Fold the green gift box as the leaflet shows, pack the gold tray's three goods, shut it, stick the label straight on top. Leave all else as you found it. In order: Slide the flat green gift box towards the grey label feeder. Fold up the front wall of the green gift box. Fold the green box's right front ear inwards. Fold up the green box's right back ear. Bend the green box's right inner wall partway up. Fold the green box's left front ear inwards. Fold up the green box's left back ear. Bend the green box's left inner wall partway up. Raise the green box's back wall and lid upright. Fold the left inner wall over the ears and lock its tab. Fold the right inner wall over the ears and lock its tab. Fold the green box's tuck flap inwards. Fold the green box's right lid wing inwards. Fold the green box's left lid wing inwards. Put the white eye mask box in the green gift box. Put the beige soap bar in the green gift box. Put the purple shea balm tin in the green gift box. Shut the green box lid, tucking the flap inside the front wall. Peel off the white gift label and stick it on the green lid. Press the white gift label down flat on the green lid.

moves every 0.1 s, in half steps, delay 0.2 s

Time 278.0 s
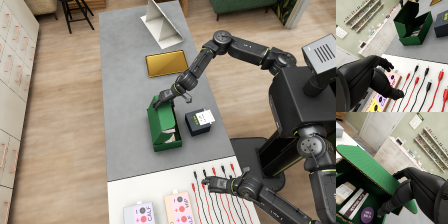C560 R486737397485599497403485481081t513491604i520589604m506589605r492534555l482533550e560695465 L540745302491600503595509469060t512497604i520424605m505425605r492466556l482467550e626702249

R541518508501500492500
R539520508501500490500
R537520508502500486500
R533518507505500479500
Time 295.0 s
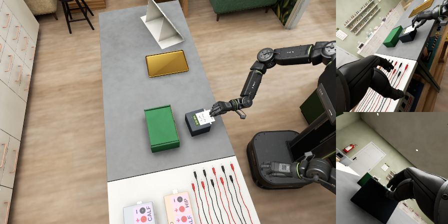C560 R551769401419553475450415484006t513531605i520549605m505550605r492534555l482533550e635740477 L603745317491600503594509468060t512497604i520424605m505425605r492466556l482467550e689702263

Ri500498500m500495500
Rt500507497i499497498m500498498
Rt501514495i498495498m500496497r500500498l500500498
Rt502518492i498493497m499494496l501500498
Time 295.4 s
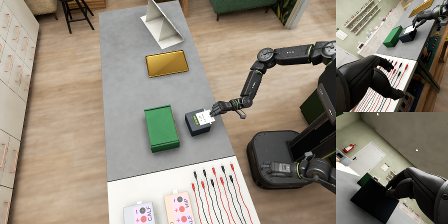C560 R551768401419553475450415484001t513532606i520546606m505546606r492534555l482533550e635740477 L603745317491600503594509468060t512497604i520424605m505425605r492466556l482467550e689702263

Rt502516493m499492496r500500497
Rt501514494l501501498
Rr500500498
Rr500500498l500500498
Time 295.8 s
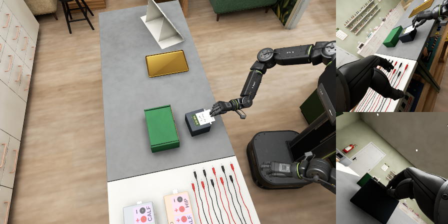C560 R551768401419553475450415484000t513536604i520546605m505547605r492534552l483533548e635740477 L603745317491600503594509468060t512497604i520424605m505425605r492466556l482467550e689702263

Rr500500498l500500498
R502500502
R502490502r500500498l500500498
R502478502
R502466502
R504460503i498492497r500501499l500501499
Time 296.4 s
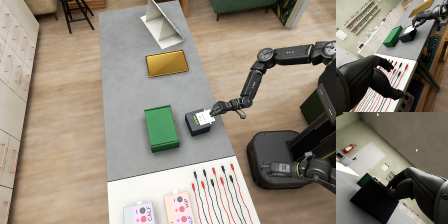C560 R551768401419553475450415484000t512536604i520546605m505547605r492534550l482534545e635740477 L603745317491600503594509468060t512497604i520424605m505425605r492466556l482467550e689702263

R508450503e492474513
R508446503
R506440503
R506440503t502511496r499501499l500501499
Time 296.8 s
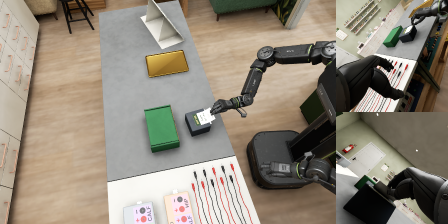C560 R551763401419553475450415484000t512537604i519546605m505546605r492534548l482534544e635737479 L603745317491600503594509468060t512497604i520424605m505425605r492466556l482467550e689702263

R510436503
R513436506
R519430507e497466522
R525424508e498460526
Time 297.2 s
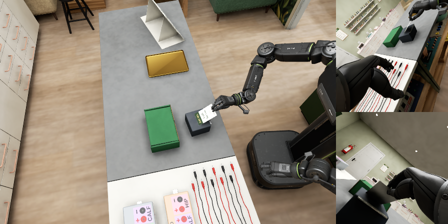C560 R552753402419553475449415484000t512537604i519546605m505546605r491535547l482535543e634733482 L603745317492600503594509468060t512497604i520424605m505425605r492466556l482467550e689702263

R531420511e500458528
R533422511e502462527
R527442508
hold
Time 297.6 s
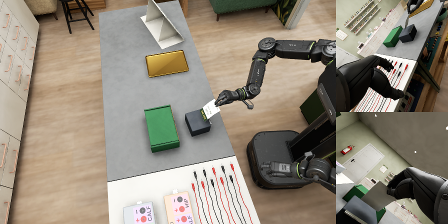C560 R555742403419553475450415484000t512537604i519546605m505546605r491535547l482535543e633727486 L603745317491600503594509468060t512497604i520424605m505425605r492466556l482467550e689702263

hold
hold
R502498502
R502498502
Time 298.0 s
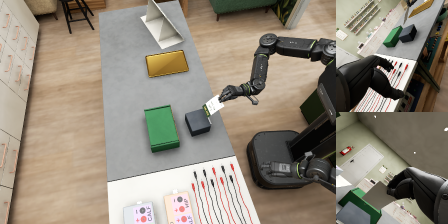C560 R559735403419553475450415484000t512537604i519546605m505546605r491535547l482535543e634724489 L603745317491600503594509468060t512497604i520424605m505425605r492466556l482467550e689702263

hold
B505501500
B515502500
B526503500
B535504500
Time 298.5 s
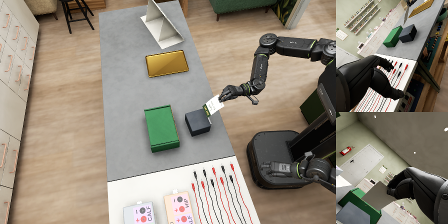C560 R558735403419553475450415484000t512537604i519546605m505546605r491535547l482535543e633724489 L603745317491600503594509468060t512497604i520424605m505425605r492466556l482467550e689702263

B543506500
Rt501511496r500501500 B550507500
B555507500
B558507499
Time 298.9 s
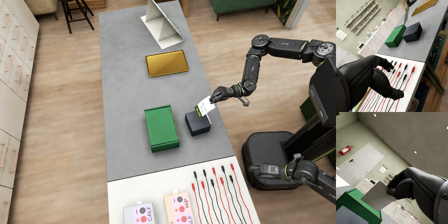C560 R544735401419553475450415484000t512537604i519546605m505546605r491535547l482535543e620724486 L589745315491600503594509468060t512497604i520424605m505425605r492466556l482467550e675702261

B559508499
B557508500
B553507500
B548506500
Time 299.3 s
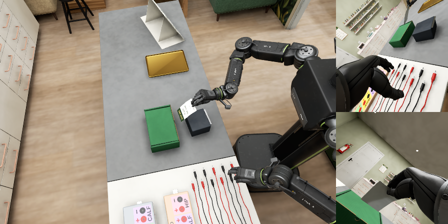C560 R520735398419553475450415484000t512537604i519546605m505546605r491536547l482535543e596724483 L565745311492600503594509468060t512497604i520424605m505425605r492466556l482467550e651702257

B541505500
B532504500
B522503500
B512502500
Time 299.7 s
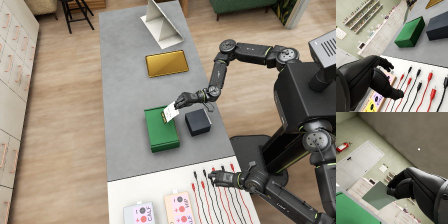C560 R500735394419553475450415484000t512537604i519546605m505546605r491536547l482535543e576724480 L544745308492600503594509468060t512497604i520424605m505425605r492466556l482467550e631701254

hold
hold
hold
hold
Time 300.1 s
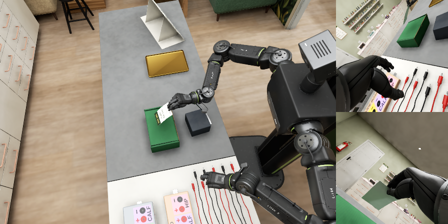C560 R494735393419553475450415484000t512537604i519546605m505546605r491536547l482535543e570724479 L538745307492600503594509468060t512497604i520424605m505425605r492466556l482467550e625701253

hold
hold
hold
hold
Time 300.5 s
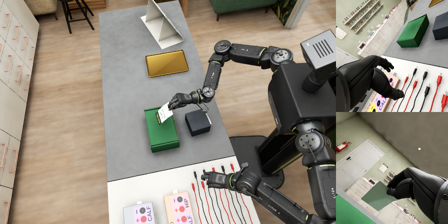C560 R494735393419553475450415484000t512537604i519546605m505546605r491536547l482535543e570724479 L539745307492600503594509468060t512497604i520424605m505425605r492466556l482467550e625702253

hold
hold
R496504501500502500500t500510496m500493496 L497500506t500499500m500501500
R465526501500512500500 L471502532503506507500t500494500i500505500m500506500
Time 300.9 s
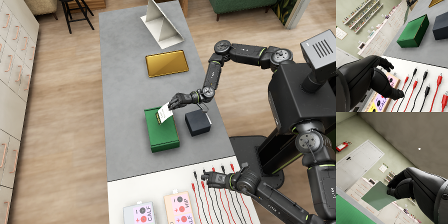C560 R494735393419553475450415484000t512537604i519546605m505546605r491536547l482535543e570724479 L539745307491600503594509468060t512497604i520424605m505425605r492466556l482467550e625702253

R438546499498520500500 L442504564506512513500t500488500i500511500m500512500
R439546499498520500500 L416508586509518518500t500488500i500511500m500512500
R460530500 L402510598511520520500t500489500i500511500m500512500
R486512502 L402510602513520522500t500490500i500511500m500505500
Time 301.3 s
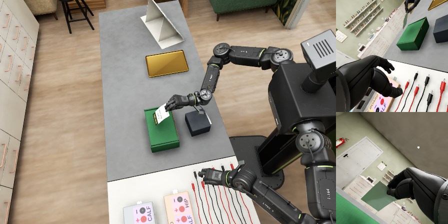C560 R488739393418553480449415487000t512537604i519545605m505545604r491536547l482535543e568726475 L533746312488599505593513465044t512489605i520432606m505433605r492466556l482467550e620707253

L403508607513520524500t500497500i500506500m500505500
L403508607513520524500t500497500i500504500m500504500
L401508606511520524500t500497499i500503499m500502499
L399510604511520524500t501486496i499508498m500506498r500500498l500500499
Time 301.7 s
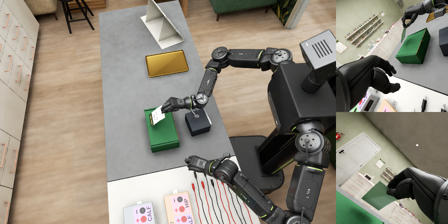C560 R485742393417553483448415490000t512537604i519545605m505545604r491536547l482535543e567729471 L517747328478597514586525456025t513480605i520443606m505442605r492466556l482467550e604723261

L399510604511520524500t500499500i500501500m500501500r500501500l500500501
L399510604513520524500t501492498i500504499m500504499r500500499l500500499
L406510599511520522500t500505502i501496501m500498501r500500501l500500501
L432506573509514518500t500504501
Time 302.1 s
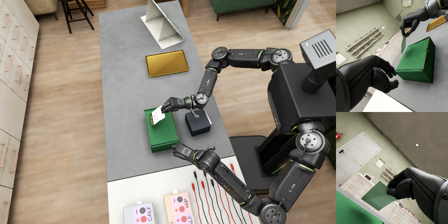C560 R485742393417553483448415490000t512537604i519545605m505545604r491536547l482535543e567729471 L501749344469593522577538449014t513473603i519447605m505446604r492466555l482467550e589733274

L461504543504508511500
L485500516i500499500
hold
hold
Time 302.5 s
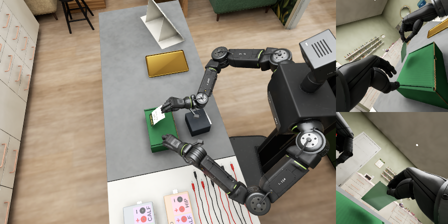C560 R485742394417553483448415490000t512537604i519545605m505545604r491536547l482535543e567729471 L490750356464589529570546445019t513476604i520444605m505444605r492466556l482467550e580737285

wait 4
L504496503
hold
L502498502
hold
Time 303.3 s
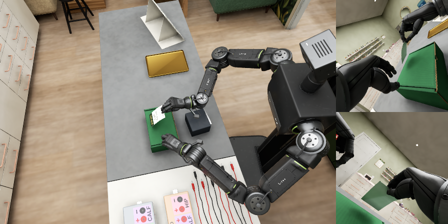C560 R485742393417553483448415490000t512537604i519545605m505545604r491536547l482535543e567729471 L489750356463588529569547445020t513477604i520445605m505444605r492466556l482467550e579737285

hold
hold
R508516499e500504498 L489502517502502502500
R512534500498498500500e505512497 L475506533502504502500
R512542500 L465508547503506505500
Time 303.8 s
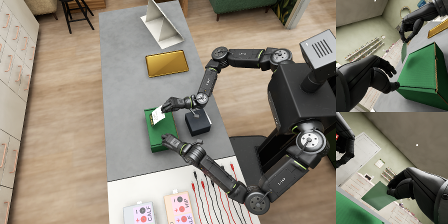C560 R485742393417553483448415490000t512537604i519545605m505545604r491536547l482535543e567729471 L489750356463588529569547445020t513477604i520445605m505444605r492466556l482467550e579737286

R508538501 L460510553503506505500
R508532501501500496500 L457510554503506505500
R510528501501500494500 L458510552503506505500
R512526502501500490500 L458510552503506505500
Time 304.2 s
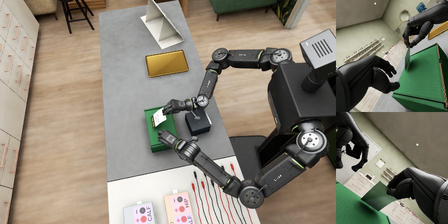C560 R486748393417553482448415490000t512537604i519545605m505545604r491536547l482535543e568731471 L484752363463587532567549444020t513477604i520445605m505444605r492466556l482467550e575737291

R512528502502500488500 L460512553503506505500
R514526502505500483500 L458510552503506505500
R514526502505500479500 L460510551503504505500
R514524502505500479500 L472506536
